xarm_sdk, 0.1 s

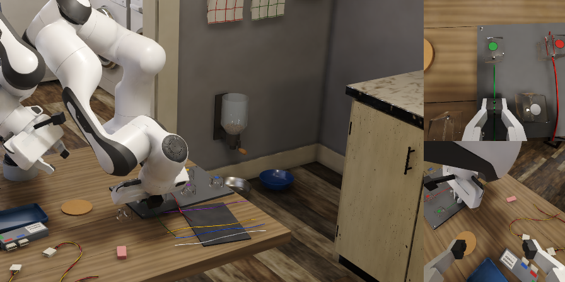R 345 -66 1072, 61 47 -64, 62 -79 1, 80. L 389 162 915, -62 11 -78, 17 99 0, 1. Camera 1770 -832 1823, -68 61 -40, 65 76 4
right.set_servo_cartesian([344.7, -65.6, 1072.1, 179.5, -50.0, 38.4])
right.set_gripper_position(850)
left.set_servo_cartesian([388.8, 162.3, 914.5, 179.7, -38.8, 170.6])
left.set_gripper_position(10)

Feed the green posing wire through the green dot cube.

right.set_servo_cartesian([344.8, -65.6, 1072.1, 179.5, -50.0, 38.4])
left.set_servo_cartesian([388.8, 162.4, 914.6, 179.7, -38.8, 170.6])
left.set_gripper_position(36)
